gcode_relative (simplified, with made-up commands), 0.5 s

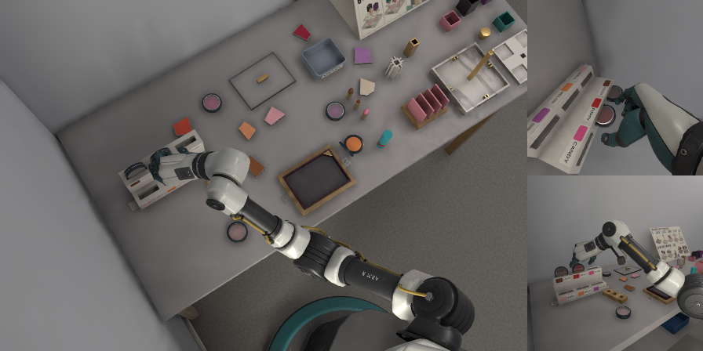R 727 -257 141, 64 -41 -65, 54 84 0, 44, tips 15 7 125, 15 87 126, 6 44 74, -10 40 66, -21 39 60. Base. Camera 353 47 1485, 10 -27 -96, -90 -44 3

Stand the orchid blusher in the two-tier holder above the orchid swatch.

G91 G1 X-54.3 Y-58.3 Z-0.3 A2.8 B9.4 C-16.0 S46.1
